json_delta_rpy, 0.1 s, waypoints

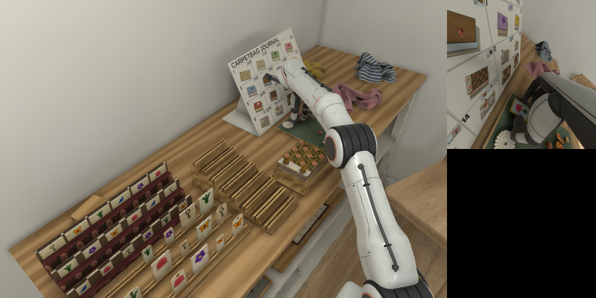R 637 -579 814, -1 0 -100, -4 -100 0, 20, tips 24 37 154, 24 94 157, 9 62 105, -14 57 94, -30 55 84. Base. Camera 92 474 1634, 52 -56 -65, -75 -66 -3

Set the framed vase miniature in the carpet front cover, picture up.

{"arm": {"position": {"x": 0.0, "y": 0.0, "z": 2.0}, "rotation": {"roll": 0.2, "pitch": 0.2, "yaw": 0.4}, "grip": 0.11, "thumb": {"thumb_x": 0.0, "thumb_y": 4.0, "thumb_z": -1.0}, "index": {"index_x": 0.0, "index_y": -4.0, "index_z": -2.0}, "middle": {"middle_x": 0.0, "middle_y": -1.0, "middle_z": -4.5}, "ring": {"ring_x": 0.0, "ring_y": 0.0, "ring_z": -3.7}, "little": {"little_x": 0.9, "little_y": 1.0, "little_z": -3.8}}, "base": {"forward": 0.0, "left": -0.1, "turn_left": 0.0}}
